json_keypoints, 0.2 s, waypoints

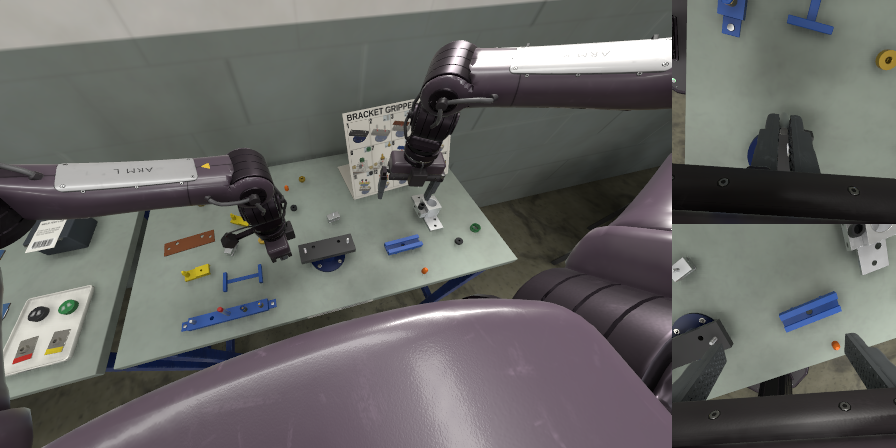R 431 -302 233, 0 0 -100, -33 -94 0, 110. L 413 37 129, 0 0 -100, 99 10 0, 9. Base. Camera 123 -23 677, 52 -16 -84, -30 -96 0
{"right": {"points": [430.9, -301.7, 352.7, 453.1, -240.3, 232.9, 409.7, -362.8, 232.5]}, "left": {"points": [414.0, 37.1, 248.5, 427.6, 38.9, 128.5, 399.3, 36.0, 128.6]}, "base": [0.0, 0.0, 0.000]}

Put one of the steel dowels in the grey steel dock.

{"right": {"points": [430.8, -301.5, 353.1, 452.9, -240.1, 233.3, 409.6, -362.6, 233.0]}, "left": {"points": [428.5, -9.8, 250.2, 439.0, -9.4, 130.2, 419.0, -9.9, 130.2]}}
